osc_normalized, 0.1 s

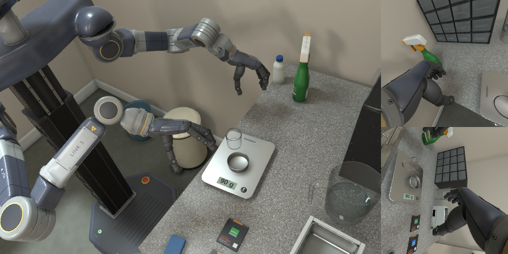R 551 56 1116, 61 -17 -77, 42 89 14, 90, tips 15 -5 125, 21 99 126, 3 99 125, -12 99 122, -27 96 107. L 516 403 1045, 19 -18 -96, -68 -73 0, 64, tips 15 -7 125, 21 -86 126, 4 -86 125, -12 -86 122, -27 -89 109. Camera 919 -249 1767, -50 44 -75, 78 60 -17

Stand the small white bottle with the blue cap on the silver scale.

[0.000, 0.000, 0.000, 0.000, 0.000, 0.000, -0.86, 0.000, 0.000, 0.000, 0.000, 0.000, 0.000, 0.000, 0.000, 0.000, 0.000, 0.000, 0.000, 0.000, 0.000, 0.000, -0.015, 0.147, 0.032, -0.003, 0.000, 0.082, -0.33, 0.000, 0.000, 0.000, 0.000, 0.000, 0.000, 0.000, 0.000, 0.000, 0.000, 0.000, 0.000, 0.000, 0.000, 0.000]
